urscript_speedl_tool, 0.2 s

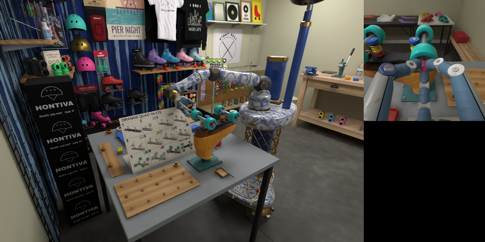R 57 380 988, 52 22 -83, -79 49 -37, 10, tips 0 -14 145, 10 5 146, -11 6 146. Base. Camera 1424, 0 40 92, 100 0 0

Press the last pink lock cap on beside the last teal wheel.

speedl(in_tool([-0.006, 0.003, 0.015, 0.00, 0.00, 0.00]), a=5)
rq_move(255)
set_thumb([0.000, 0.000, 0.000])
set_index([0.000, 0.000, 0.000])
set_middle([0.000, 0.000, 0.000])
set_base([0.000, 0.000, 0.00])
